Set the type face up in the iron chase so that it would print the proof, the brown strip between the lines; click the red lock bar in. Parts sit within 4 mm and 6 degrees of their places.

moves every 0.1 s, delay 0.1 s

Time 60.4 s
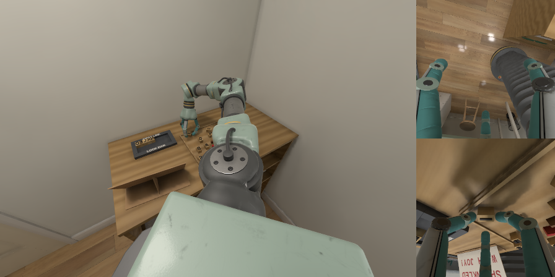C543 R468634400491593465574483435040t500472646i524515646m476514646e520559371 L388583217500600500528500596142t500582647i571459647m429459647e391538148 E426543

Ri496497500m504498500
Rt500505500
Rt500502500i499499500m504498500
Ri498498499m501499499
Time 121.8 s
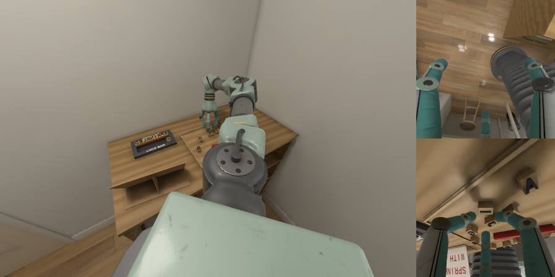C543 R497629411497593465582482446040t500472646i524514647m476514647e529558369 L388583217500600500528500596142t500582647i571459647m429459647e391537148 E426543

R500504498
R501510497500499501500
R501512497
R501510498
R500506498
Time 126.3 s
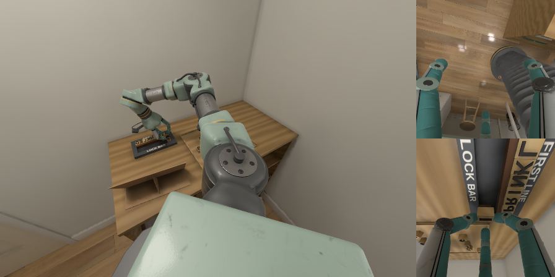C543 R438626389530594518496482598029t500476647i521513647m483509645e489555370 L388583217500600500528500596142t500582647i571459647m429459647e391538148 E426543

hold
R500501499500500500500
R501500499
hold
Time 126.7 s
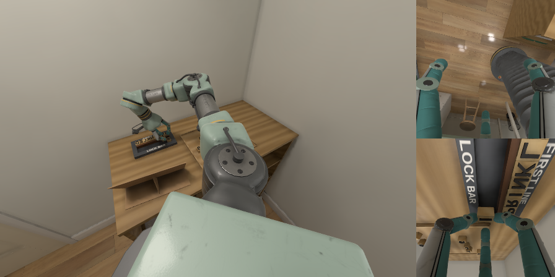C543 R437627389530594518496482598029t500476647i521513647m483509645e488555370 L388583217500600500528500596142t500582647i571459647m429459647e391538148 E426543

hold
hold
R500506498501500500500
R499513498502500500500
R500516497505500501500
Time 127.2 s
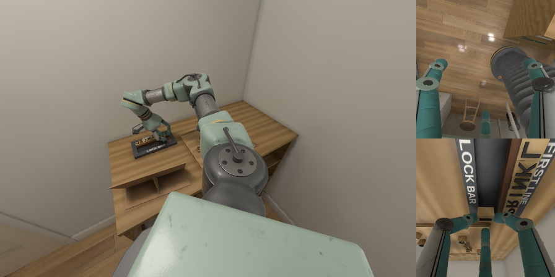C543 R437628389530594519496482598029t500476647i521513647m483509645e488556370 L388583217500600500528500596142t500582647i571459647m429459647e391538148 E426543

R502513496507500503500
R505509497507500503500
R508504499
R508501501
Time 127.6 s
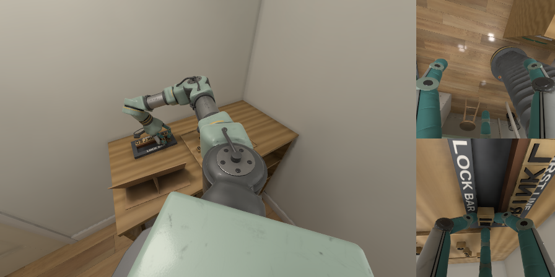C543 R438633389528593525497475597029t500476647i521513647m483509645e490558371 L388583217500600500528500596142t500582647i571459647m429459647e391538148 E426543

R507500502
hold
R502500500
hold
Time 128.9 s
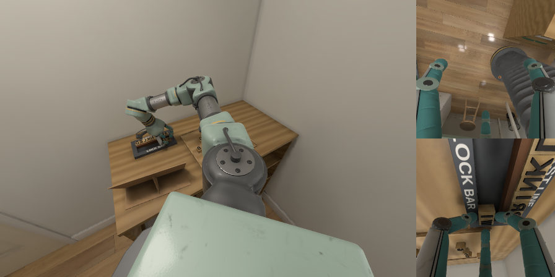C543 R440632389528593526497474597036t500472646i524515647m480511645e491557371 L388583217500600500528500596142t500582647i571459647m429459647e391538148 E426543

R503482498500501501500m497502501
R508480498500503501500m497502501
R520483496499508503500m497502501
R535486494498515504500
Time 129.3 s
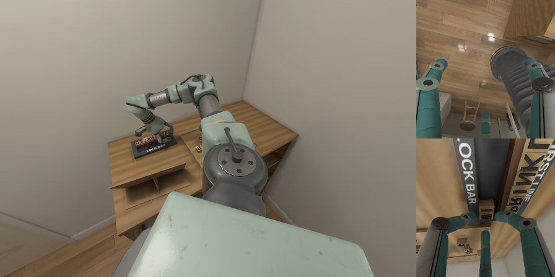C543 R441628389527593525499474597039t500472646i524515647m477513646e495555371 L388583217500600500528500596142t500582647i571459647m429459647e391538148 E426543

R553490492498522506500
R567492490497529507500
R578493488497534507500
R584493487496537507500
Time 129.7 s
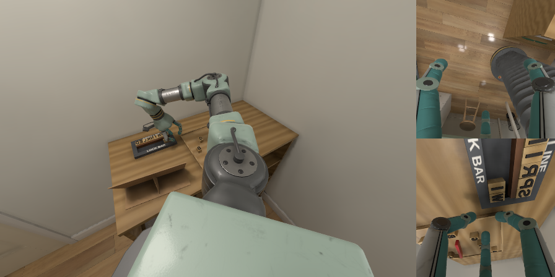C543 R457625387526595516523477595040t500472646i524515647m476514646e514556372 L388583217500600500528500596142t500582647i571459647m429459647e391538148 E426543

R587494486496538505500
R588495486495539504500e583511476
R589496486495539502500e579512471
R589497486494540501500e577513465
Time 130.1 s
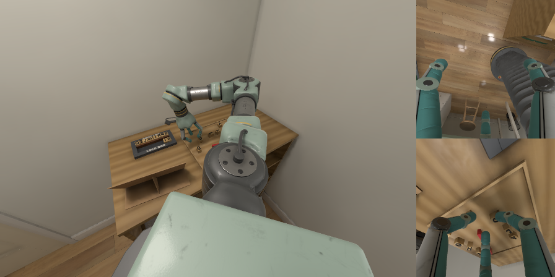C543 R483623382524597502561484578040t500472646i524515647m476514646e541559365 L388583217500600500528500596142t500582647i571459647m429459647e391538148 E426543

R589498485494540499500e571511461
R589499486494540498500e565509458
R588499486494539496500e558506457
R585499486494537495500e550502458
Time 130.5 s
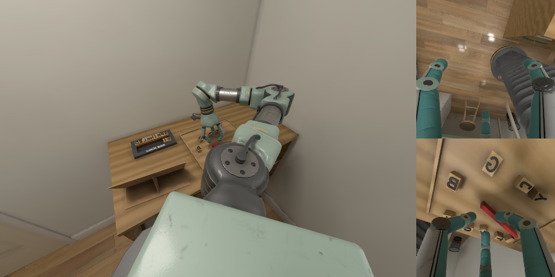C543 R511623378521597485588488546040t500472646i524515647m476514646e563562352 L388583217500600500528500596142t500582647i571459647m429459647e390538148 E426543

R576500487495533494500
R565500489496528494500
R548502492497521495500
R532504494498514497500
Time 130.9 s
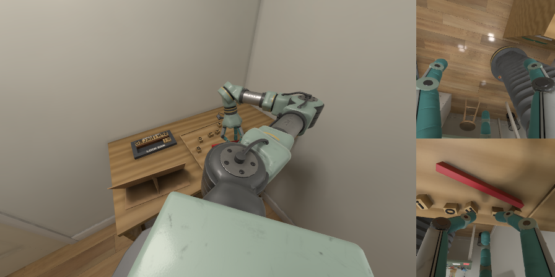C543 R534624374519594473598484513040t500472646i524515647m476514646e575562341 L388583217500600500528500596142t500582647i571459647m429459647e390538148 E426543

R518507497
R509509498499503499500
R504509499
R502508499e499507501
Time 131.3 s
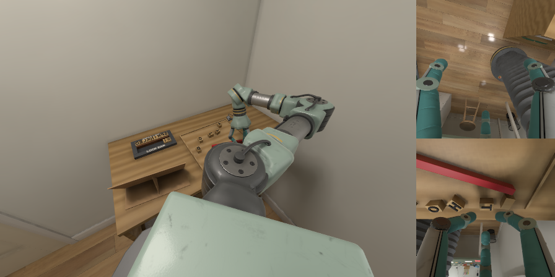C543 R540627373518593469598482505040t500472646i524515647m476514646e576563339 L388584217500600500528500596142t500582647i571459647m429459647e390538148 E426543

R500506499e499507501
R500505499e499506501
Re499503501
hold
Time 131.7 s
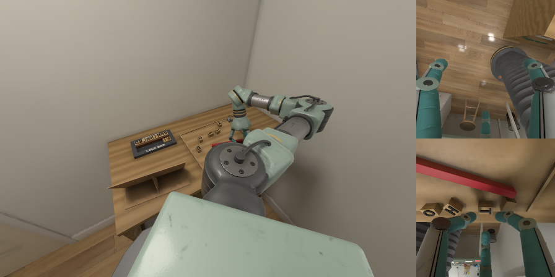C543 R540628373518593469598482505040t500472646i524515647m476514646e576563339 L388582217500600500528500596142t500582647i571459647m429459647e390537148 E426543

hold
hold
R500505499
R500510499
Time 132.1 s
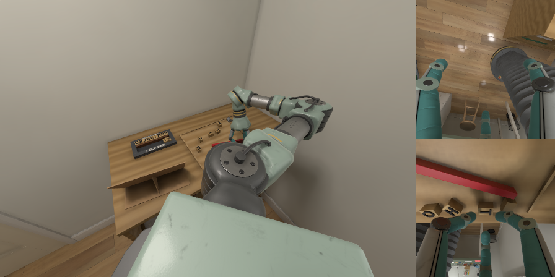C543 R540629373518593469598482505040t500472646i524515647m476514646e576563339 L388582217500600500528500596142t500582647i571459647m429459647e390537148 E426543

R500513499501501500500
R500511499
hold
R501503499500500500500
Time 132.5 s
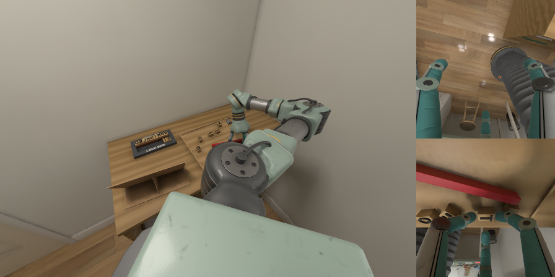C543 R540632373518593470598482504040t500472646i524515647m476514646e576566339 L388582217500600500528500596142t500582647i571459647m429459647e390537148 E426543

R501500499
Rt500503500i496497499m503498500
Rt500504500i495497499m504498500
Rt500504500m504498500
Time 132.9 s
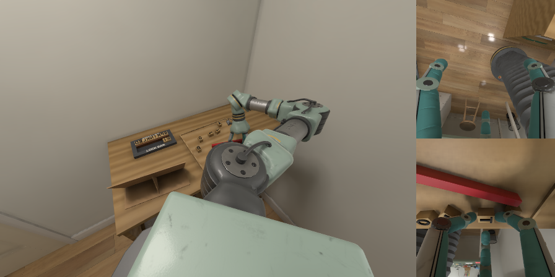C543 R540633373518593469598482504035t500474646i522513647m478513646e575566340 L388582217500600500528500596142t500582647i571459647m429459647e390537148 E426543

Rt500499500i500499500m504498500
Rt500501499i498498499m502499499
Rt500503499i497497499m502499499
R500498499
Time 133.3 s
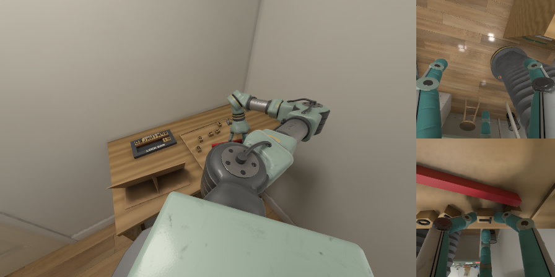C543 R540633373518593469598482504032t500474646i521513646m481511646e575566340 L388582217500600500528500596142t500582647i571459647m429459647e390537148 E426543

R500492499
R500485499e500494501
R501478499e501491500
R501476499
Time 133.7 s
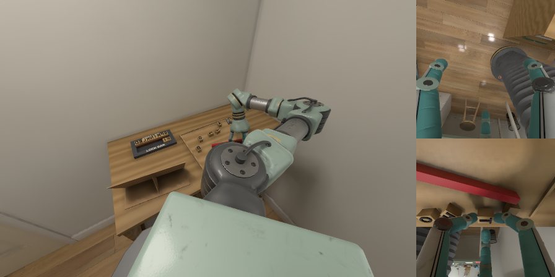C543 R539630373518593469598482504031t500475646i520513646m481511646e576564340 L388582217500600500528500596142t500582647i571459647m429459647e390537148 E426543

R501481498
hold
hold
R501497499
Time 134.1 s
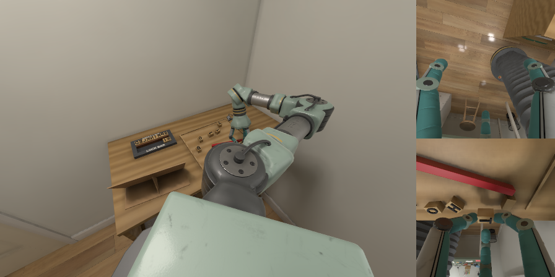C543 R540626373518593469598482504031t500475646i520513646m481511646e576562339 L388583217500600500528500596142t500582647i571459647m429459647e390538148 E426543

hold
hold
R491497500501496501500
R480496501501492502500
R462495503502484503500
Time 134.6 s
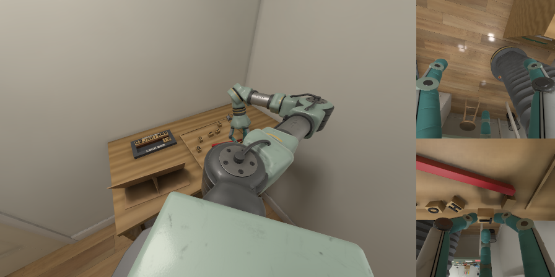C543 R537625373519594470598483507031t500475646i520513646m481511646e575562340 L388583217500600500528500596142t500582647i571459647m429459647e390538148 E426543

R447494505503478504500e474502527
R432494506503472505500e462501536
R422494507504468505500e452501541
R416495508504465505500e443497544
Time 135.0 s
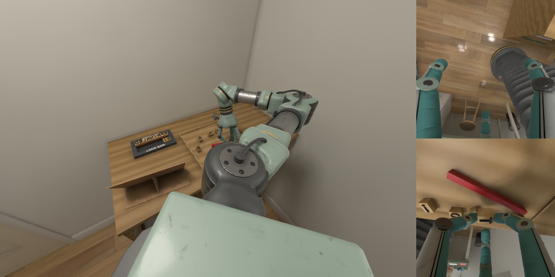C543 R519624376521595479594486533031t500475646i520513646m481511646e565562350 L388582217500600500528500596142t500582647i571459647m429459647e390538148 E426543

R414496508504464504500e434496544
R413497508503463503500
R413497507503463502500
R413498507502463500500
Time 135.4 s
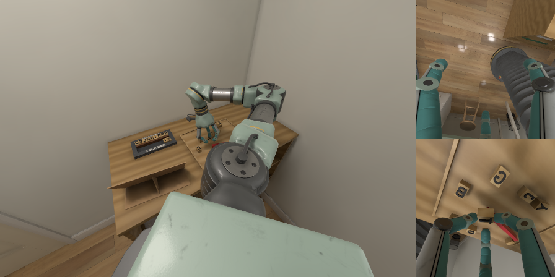C543 R492623380524597491574487566031t500475646i520513646m481511646e544560364 L388583217500600500528500596142t500582647i571459647m429459647e391538148 E426543

R413500507502464499500
R413501507502464498500
R413502507502464497500e408489513 Le500499501
R414503507502464496500
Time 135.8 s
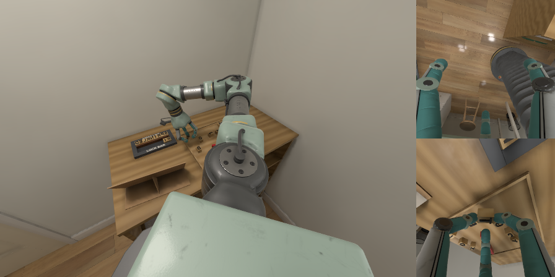C543 R465624383528596503543485589031t500475646i520513646m481511646e517556372 L388583217500600500528500596142t500582647i571459647m429459647e391538148 E426543

R417503507502465495500i498496499
R426503507502469495500
R437504505501473496500
R455503503501480497500
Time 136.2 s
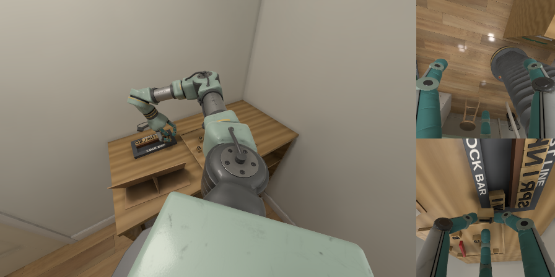C543 R440625386530594515508482598031t500475646i521512647m481511646e492553371 L388583217500600500528500596142t500582647i571459647m429459647e391537148 E426543

R470503502501487498500
R485504500
R493506500500497500500
R498509499
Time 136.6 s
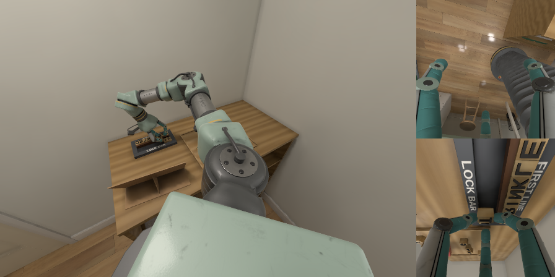C543 R433627387530594519497482598031t500475646i521512647m481511646e483554369 L388582217500600500528500596142t500582647i571459647m429459647e391537148 E426543

R500512499
R502512498503500501500
R503511497504500502500
R506508498504500502500
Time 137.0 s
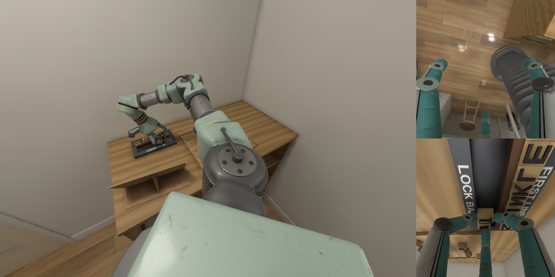C543 R433631387529593520497480598031t500475646i521512647m481511646e483556369 L388582217500600500528500596142t500582647i571459647m429459647e391537148 E426543

R508504499
hold
R504500500
hold
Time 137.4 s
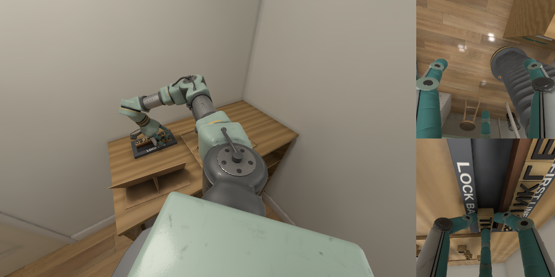C543 R434633387528593522497478598031t500476646i521513647m481511646e485556370 L388582217500600500528500596142t500582647i571459647m429459647e391537148 E426543

R501500499
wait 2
Rt500501500i498498499
R502499499t500499500i500499500
Rt500498500i501501500m499501500
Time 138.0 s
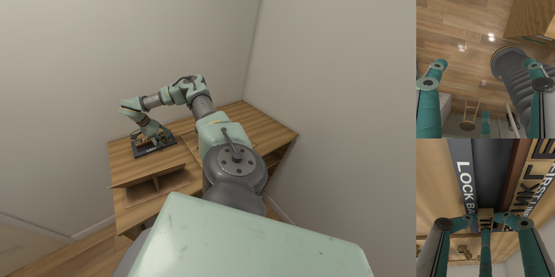C543 R434633387528593522497478598031t500476646i521513647m481511646e485556370 L388582217500600500528500596142t500582647i571459647m429459647e391537148 E426543

R502498499t500497500i502501500m497501500
R502497498
R501495498
R501491498i501500500
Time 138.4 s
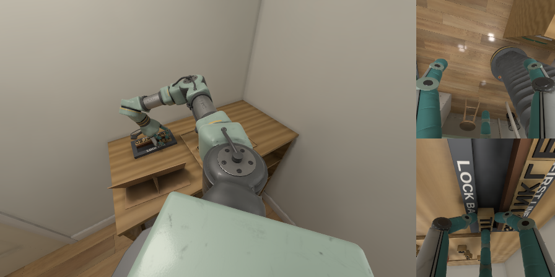C543 R434632387528593522497478598035t500474646i523514647m479512646e485556370 L388582217500600500528500596142t500582647i571459647m429459647e391537148 E426543

R501487499
R503483498501501501500i501500500m498501501
R507481498501505502500t500499501m497502501
R519483495501513505500i501500500
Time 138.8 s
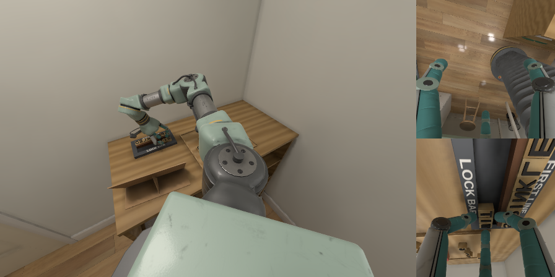C543 R435629387528593522497478597037t500473646i524514647m478512646e487554370 L388582217500600500528500596142t500582647i571459647m429459647e391537148 E426543

R532486492500523508500
R548490488500534512500t500499500
R560491486500544514500
R570492483499552515500
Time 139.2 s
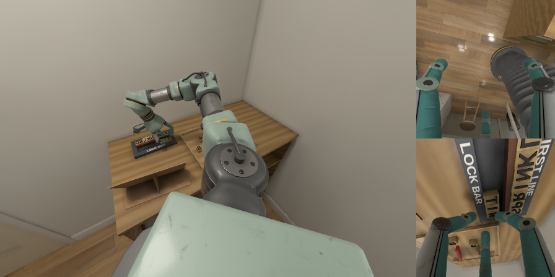C543 R445625384524596516524478595040t500472647i524514647m476514647e503555372 L388582217500600500528500596142t500582647i571459647m429459647e391537148 E426543

R576493482498558515500
R579494481496561513500
R580494480494562511500
R580495480492562508500e591510468
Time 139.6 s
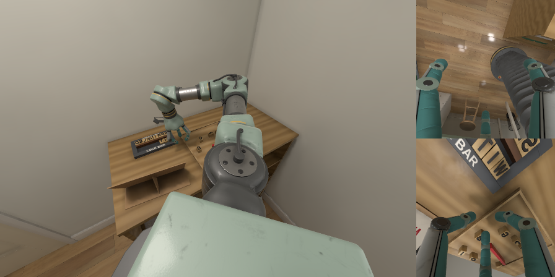C543 R467624378514599502577488563040t500471646i524514647m476514647e533557368 L388582217500600500528500596142t500582647i571459647m429459647e391537148 E426543

R580496480491562506500e587514461
R580497480489562503500e580520455
R580498479487562501500
R579499480485561498500
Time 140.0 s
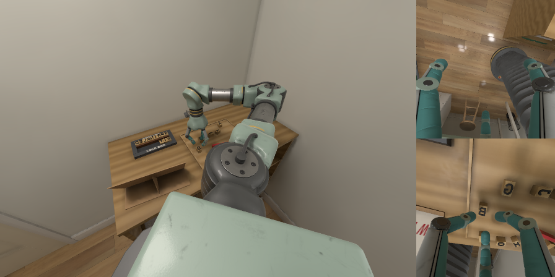C543 R492623372502599486600498501040t500471646i524514647m476514647e560563355 L388583217500600500528500596142t500582647i571459647m429459647e391537148 E426543

R576499481485558497500e558516446
R568500482485552495500e547512451
R558500485486544495500e536510458
R543502488489532495500e523506471
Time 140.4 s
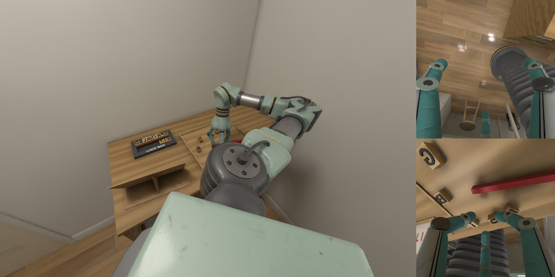C543 R514623366492596472582491444040t500471646i524514647m476514647e576567338 L388583217500600500528500596142t500582647i571459647m429459647e390537148 E426543

R529504492493521496500e514505481
R516507495496511498500
R508509498
R503509499
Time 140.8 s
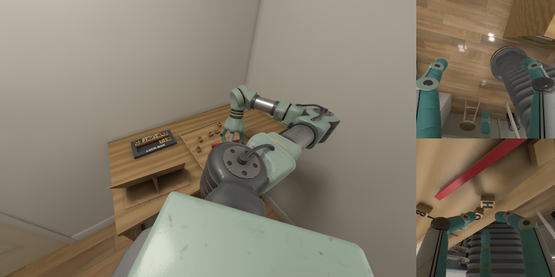C543 R523625364488593467566483427040t500471646i524514647m476514647e580569333 L387583217500600500528500596142t500582647i571459647m429459647e390537148 E426543

R501508499
R501506499
R501505499
hold
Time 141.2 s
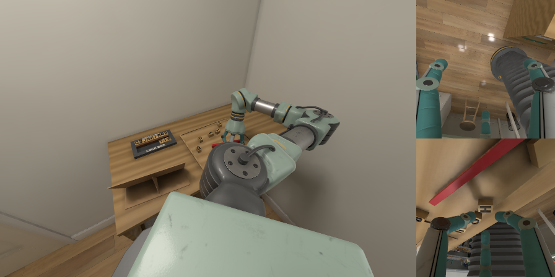C543 R524628364488593466566482427040t500471646i524514647m476514647e580570333 L388583217500600500528500596142t500582647i571459647m429459647e390537148 E426543

hold
hold
hold
R501504499
R501510500
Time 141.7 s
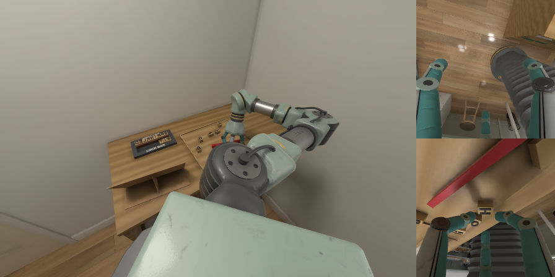C543 R524629364488593466566482427040t500471646i524514647m476514647e580570333 L388583217500600500528500596142t500582647i571459647m429459647e390537148 E426543

R501512500
R501511500
hold
R500503499
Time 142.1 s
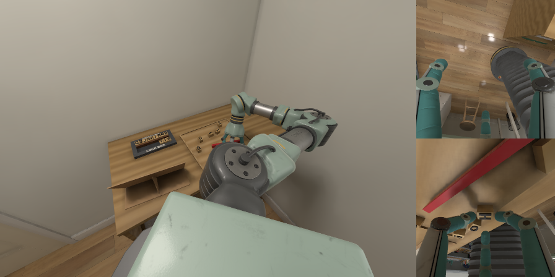C543 R524632364488593466566482427040t500471646i524514647m476514647e579572333 L388583217500600500528500596142t500582647i571459647m429459647e390537148 E426543

hold
Rt500504500i496498500m504498500
Rt500505500i495497500
Rt500505500i495497500m504498500
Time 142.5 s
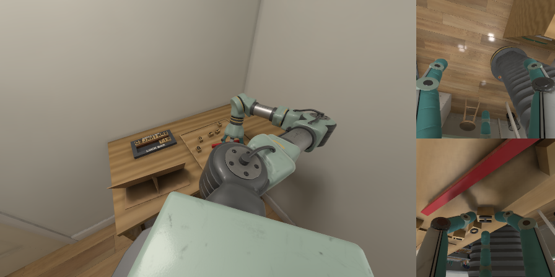C543 R524633364488593466566482427036t500473646i523513647m478513647e579572333 L388583217500600500528500596142t500582647i571459647m429459647e390537148 E426543

Rt500501500i498499499m501500500
Rt500502499i496497498m503498499
hold
R501497499t500504499i496496499m503498499
